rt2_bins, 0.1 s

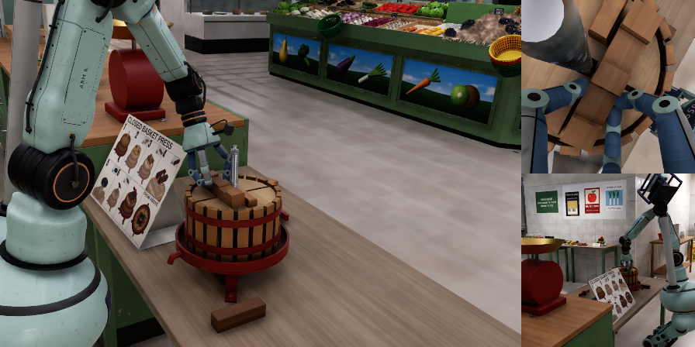R 325 75 229, 16 -40 -90, -98 -12 -12, 24, tips 0 -32 147, 7 12 141, -6 12 141. Base. Camera -83 -974 701, 42 83 -37, 90 -44 4

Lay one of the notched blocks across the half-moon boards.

0 128 128 128 128 128 128 240 128 128 128 128 128 128 128 128 128 128 128 128
